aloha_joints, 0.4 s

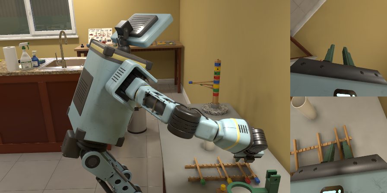R joints 70 83 -66 77 -51 62 -89, 447 -530 61, 25 54 -80, 91 -42 0, 27. L joints -3 56 69 79 96 -64 66, 363 782 265, 93 5 -38, 33 38 86, 27. Torso joints 426. Base. Camera -313 -1271 732, 36 87 -34, 92 -39 -3
[-0.049, 0.986, 1.202, 1.373, 1.681, -1.113, 1.158, 0.24, 1.214, 1.445, -1.153, 1.343, -0.883, 1.090, -1.551, 0.24, 0.426, 0.000, 0.000, 0.000]

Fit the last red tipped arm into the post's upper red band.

[-0.050, 0.986, 1.202, 1.373, 1.681, -1.113, 1.158, 0.24, 1.215, 1.447, -1.154, 1.317, -0.914, 1.130, -1.573, 0.24, 0.426, 0.000, 0.000, 0.000]
